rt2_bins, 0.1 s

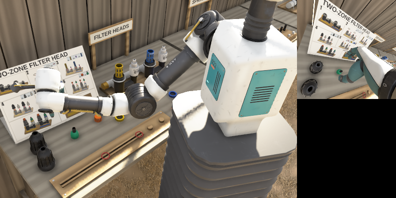R 551 -290 213, -1 0 -100, 4 -100 0, 72, tips 15 4 124, 24 90 125, 7 90 125, -10 40 66, -21 39 60. Base. Camera 436 604 987, -22 -73 -65, -97 23 6

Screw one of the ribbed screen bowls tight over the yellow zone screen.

0 132 129 124 128 128 139 66 128 128 128 128 128 128 128 128 128 128 128 128 128 128 128 128 128 128
